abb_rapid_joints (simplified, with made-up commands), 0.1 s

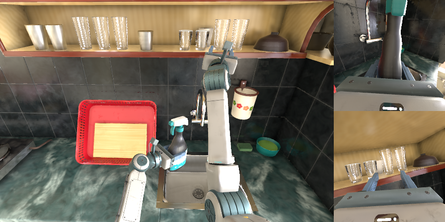R joints 56 -13 85 140 37 24, 854 -187 839, 93 -25 28, -23 -97 -11, 63. L joints 27 -13 79 52 -54 118, 755 -31 415, 63 -76 -17, -77 -64 -1, 56. Torso joints 940. Head 2 29. Camera 149 2 960, 87 3 -49, 3 -100 0
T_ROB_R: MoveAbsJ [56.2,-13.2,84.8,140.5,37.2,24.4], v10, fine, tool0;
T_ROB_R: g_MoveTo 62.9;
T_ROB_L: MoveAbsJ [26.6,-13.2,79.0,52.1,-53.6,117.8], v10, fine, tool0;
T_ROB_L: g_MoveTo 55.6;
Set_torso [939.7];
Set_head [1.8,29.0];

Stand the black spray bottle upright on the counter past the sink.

T_ROB_R: MoveAbsJ [63.5,-16.1,81.5,141.1,52.7,18.2], v300, fine, tool0;
T_ROB_L: MoveAbsJ [26.5,-13.2,79.4,52.2,-53.6,117.8], v40, fine, tool0;
T_ROB_L: g_MoveTo 48.5;
